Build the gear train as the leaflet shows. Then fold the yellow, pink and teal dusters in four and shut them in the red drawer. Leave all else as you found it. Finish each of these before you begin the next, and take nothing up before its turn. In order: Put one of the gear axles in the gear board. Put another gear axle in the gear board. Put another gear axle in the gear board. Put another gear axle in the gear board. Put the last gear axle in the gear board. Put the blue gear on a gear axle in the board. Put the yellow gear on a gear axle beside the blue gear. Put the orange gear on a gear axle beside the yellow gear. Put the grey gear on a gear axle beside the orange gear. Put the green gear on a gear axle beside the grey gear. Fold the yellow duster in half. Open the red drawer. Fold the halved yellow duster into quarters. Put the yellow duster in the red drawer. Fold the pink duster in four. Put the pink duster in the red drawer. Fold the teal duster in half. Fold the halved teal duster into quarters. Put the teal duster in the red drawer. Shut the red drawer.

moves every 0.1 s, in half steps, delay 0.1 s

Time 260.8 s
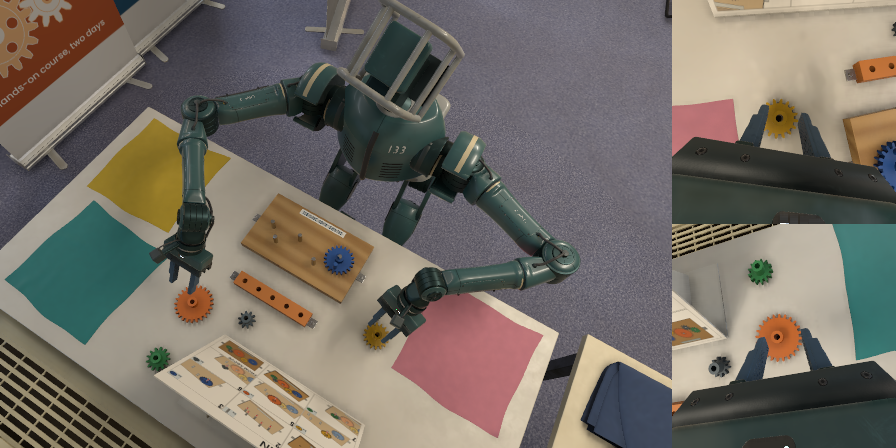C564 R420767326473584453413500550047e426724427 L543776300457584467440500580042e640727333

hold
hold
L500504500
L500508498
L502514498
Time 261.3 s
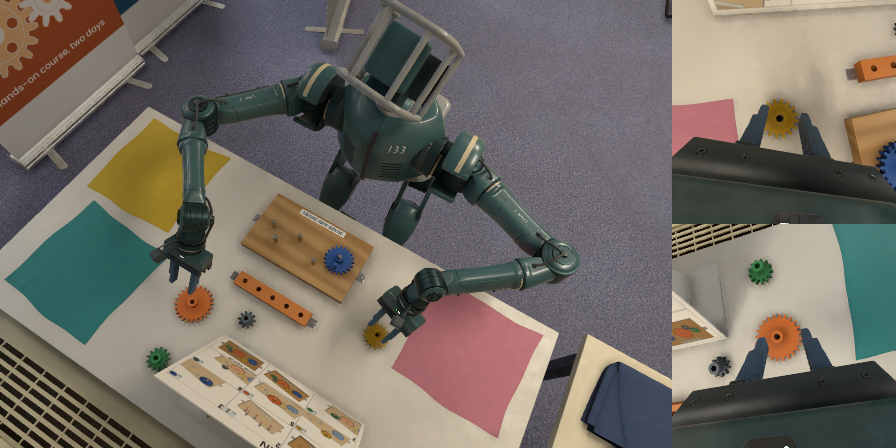C564 R420767326473584453413500550047e426725426 L543777300457584467440500580042e640727333

L502518500
L502522500
L500524500
L500524498
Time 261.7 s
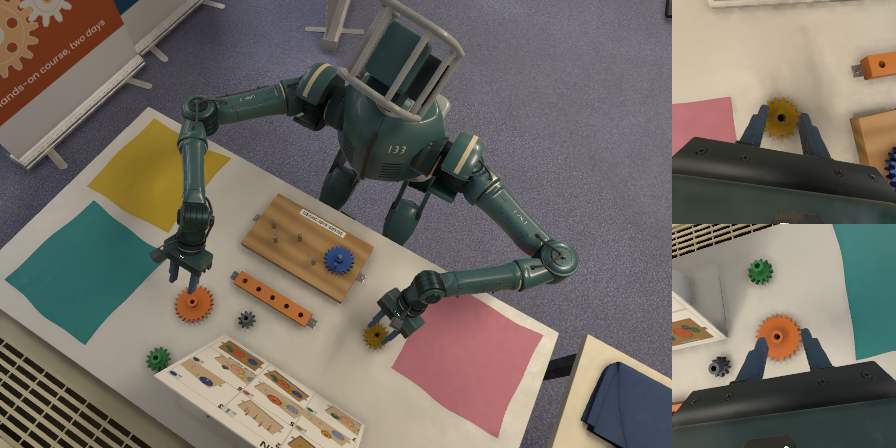C564 R420767326473584453413500550047e426725426 L544781300457584467440500580042e640728333

L500520500
L500516500
L500510500
hold
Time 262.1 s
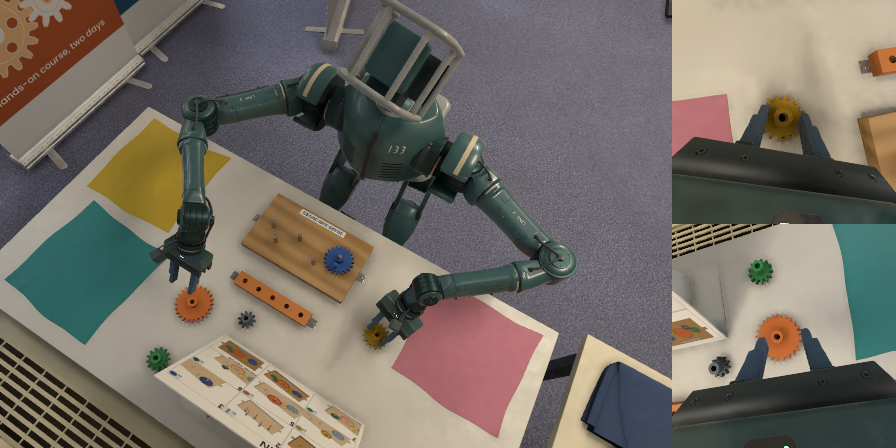C564 R420767326473584453413500550047e426725426 L544785300457584467440500580042e640730333

L500502500
hold
hold
L500500500500500500460
L500500500500500500460
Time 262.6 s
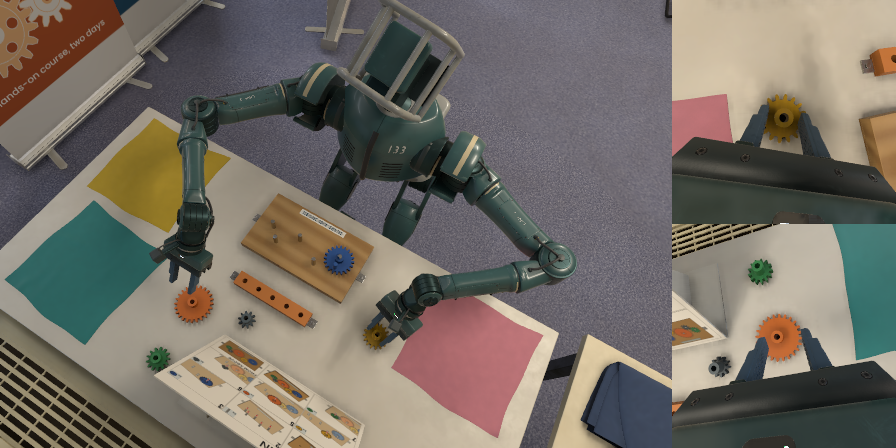C564 R420767326473584453413500550047e426725427 L544786300457584467440500580042e640730332

L500500500500500500461
hold
hold
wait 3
L500494500
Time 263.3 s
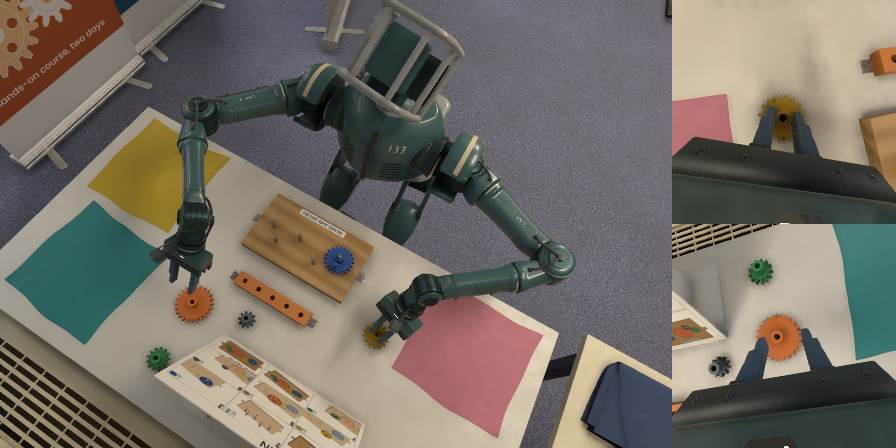C564 R420767326473584453413500550047e426725427 L544786300457584467440500580024e640730332

L500488500
L500478500
L500468502
L498458504
